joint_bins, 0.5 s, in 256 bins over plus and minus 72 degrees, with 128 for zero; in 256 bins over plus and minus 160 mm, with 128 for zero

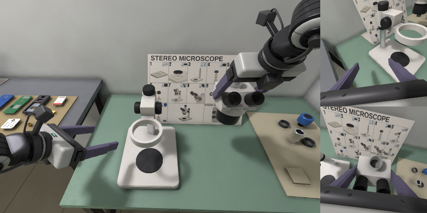R joints 125 66 -110 123 -98 81 65, 481 -305 965, 48 -8 -87, -15 -99 1, 104. L joints 54 62 -67 127 -125 44 22, 488 115 844, 54 -54 -64, -71 -70 0, 103. Torso joints 269. Base. Camera 153 -16 1245, 74 -13 -66, -18 -98 0

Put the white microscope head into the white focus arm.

139 96 141 118 151 140 148 187 128 128 128 128 128 128 128 205 128 128 128 128
